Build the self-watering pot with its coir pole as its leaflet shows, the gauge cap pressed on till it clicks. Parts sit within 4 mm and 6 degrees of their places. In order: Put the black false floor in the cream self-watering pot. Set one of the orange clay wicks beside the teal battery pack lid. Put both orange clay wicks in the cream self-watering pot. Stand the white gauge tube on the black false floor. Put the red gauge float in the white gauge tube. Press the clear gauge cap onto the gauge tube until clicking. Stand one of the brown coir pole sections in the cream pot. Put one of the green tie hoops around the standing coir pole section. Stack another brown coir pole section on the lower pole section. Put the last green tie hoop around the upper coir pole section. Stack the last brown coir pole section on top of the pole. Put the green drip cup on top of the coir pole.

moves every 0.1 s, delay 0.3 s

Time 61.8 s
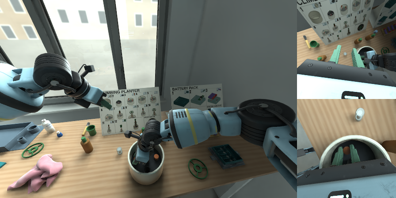C532 R482629314462593501503500600022e573549299 L452566339523584550591500459034e377545274

hold
hold
R501495500
R501487500
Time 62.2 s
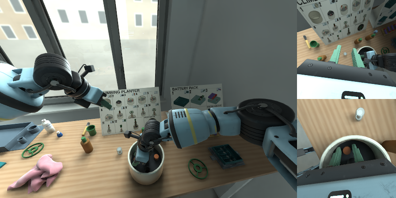C532 R482629314463593501503500600034e573549299 L452566339523584550591500459034e377545274

R504475500500502501500
R507463500500505501500
R513455499500510502500e521468492
R522452498500517503500
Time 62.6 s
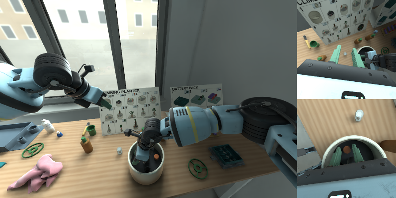C532 R483625314463593501504500600034e574547299 L452566339523584550591500459034e377545274

R532455496501522503500 L500500500
R541463494501524503500
R547471493501524504500
R552480493502524504500e547486470
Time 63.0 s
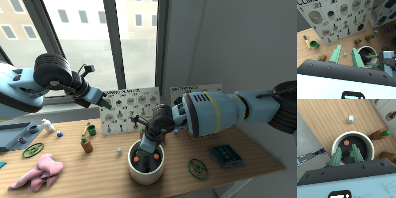C531 R491605314461591510524500597034e583535296 L452566339523584550591500459034e377546274

R554487492502523503500e545492468
R549494492501518502500e542499469
R540498494501513501500e533503474
R529500495500508500500e524503480
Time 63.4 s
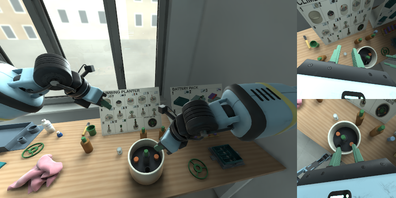C532 R509594311462589525554499584034e604525284 L452566339523584550591500459034e377546274

R516500497500504500500
hold
hold
hold
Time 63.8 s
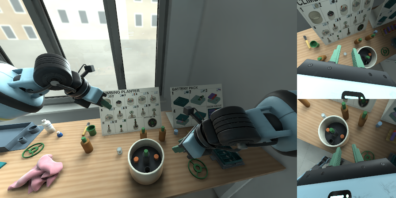C531 R528592308466587535571500570034e619525273 L452566339523584550591500459034e377546274

hold
B500501501
B500503503
B500506506
B500509510
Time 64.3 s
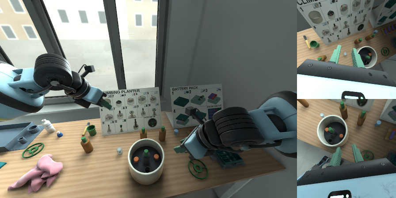C532 R529592308467588535572500570034e620526272 L452566339523584550591500459034e377546274

B500512514
B500515517
R500500500 B501517520
B501520523
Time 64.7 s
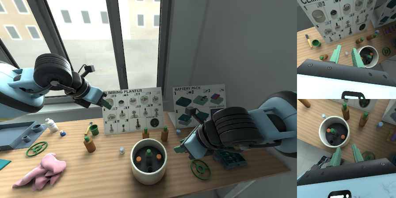C532 R528592308466588535572500570034e620526272 L452566339523584550591500459034e377546274

B500523526
B500525529
B500528532
B500530534
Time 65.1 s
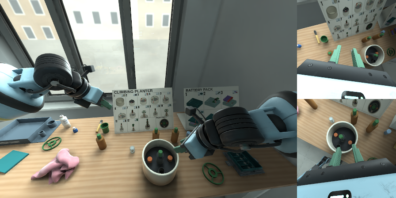C532 R529592308466588535572500570034e620526272 L452566339523584550591500459034e377546274

B500531536
B500533537
B499534539
B499536541
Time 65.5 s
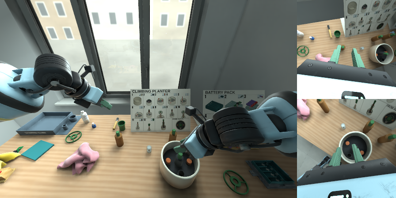C531 R529592308466588535572500570034e617526273 L452566339523584550591500459034e374546272

B500537543
B500538543
B500538543
B499539544
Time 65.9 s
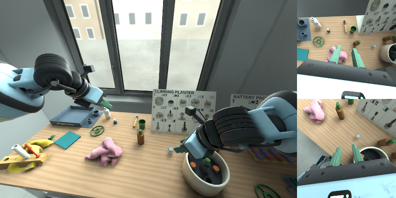C532 R529592308467588535572500570034e620526272 L452566339523584550591500459034e377546274

B499539545
B500539545
B500538544
B500537542
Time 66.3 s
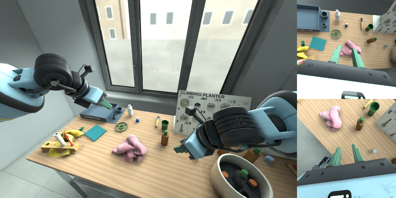C532 R529592308467588535572500570034e620526271 L452566339523584550591500459034e377546274

B499536541
B499536541
B500534539
B500532537
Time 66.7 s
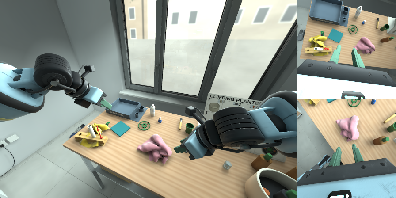C532 R529592308467588535572500570034e620526271 L452566339523584550591500459034e378546274

B500530535
B500529533
B500527531
B500524528
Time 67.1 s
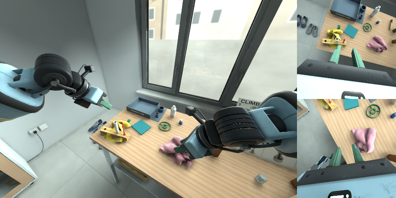C532 R529592308467588535572500570034e620526271 L452566339523584550591500459034e378546274

B500522525
B500520522
B501516519
B501513516
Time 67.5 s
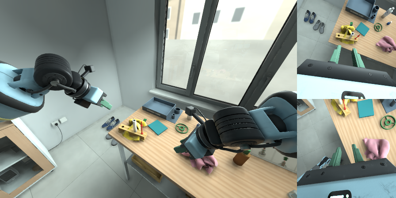C532 R529592308467588535572500570034e621526271 L452566339523584550591500459034e378546274

B500511512
B500508509
B500505506
hold
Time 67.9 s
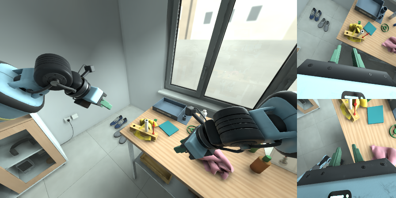C531 R529592308467588535572500570034e620526271 L452566339523584550591500459034e378546274

hold
hold
hold
hold
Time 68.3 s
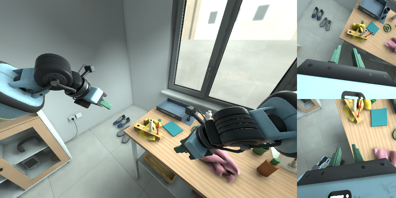C531 R529592308467588535572500570034e620526272 L452566339523584550591500459034e378546274

L505505501500500500506
L512511503501501499500
L522519506503501499500
L529525508504502498500
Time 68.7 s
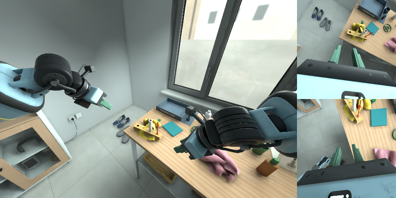C531 R529592308467588535572500570034e620526272 L452566339523584550591500459034e377546274

L535531509505503497500
L538534511507503497500
L540534511508503496500
L540534511508503496500e521522513
